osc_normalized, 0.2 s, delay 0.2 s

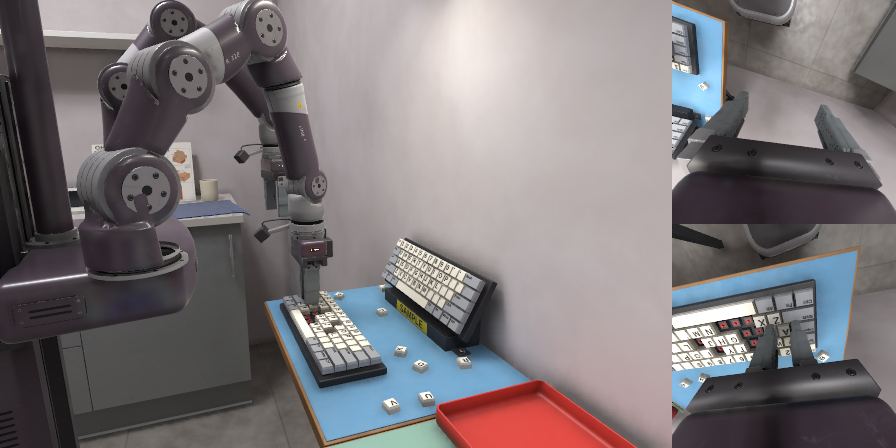R 359 -77 43, 0 0 -100, 13 99 0, 22. L 382 178 177, 0 0 -100, 0 100 0, 94. Base. Camera 67 -816 369, 42 88 -22, 90 -44 -2

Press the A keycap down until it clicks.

[0.000, 0.001, 0.020, 0.000, 0.000, 0.000, 0.83, 0.000, 0.000, 0.000, 0.000, 0.000, 0.000, -1.00, 0.000, 0.000, 0.000]
